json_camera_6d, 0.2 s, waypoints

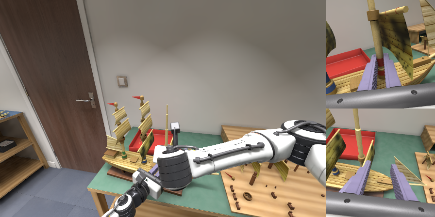R 61 170 499, 15 19 97, 98 12 -17, 47. L 14 265 615, 54 -26 80, 84 22 -50, 15. Base. Camera 623, 0 -92 -40
{"right": {"position": [0.061, 0.170, 0.499], "rotation": [0.148, -0.974, 0.169, 0.977, 0.118, -0.175], "gripper": 0.047}, "left": {"position": [0.014, 0.265, 0.615], "rotation": [0.050, -0.941, -0.336, 0.838, 0.223, -0.498], "gripper": 0.015}, "base": [0.000, 0.000, 0.000]}

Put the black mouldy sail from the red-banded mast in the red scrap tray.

{"right": {"position": [0.028, 0.158, 0.522], "rotation": [0.145, -0.983, 0.109, 0.965, 0.116, -0.234], "gripper": 0.047}, "left": {"position": [0.014, 0.266, 0.615], "rotation": [0.050, -0.941, -0.335, 0.838, 0.222, -0.499], "gripper": 0.000}, "base": [0.000, 0.000, 0.000]}
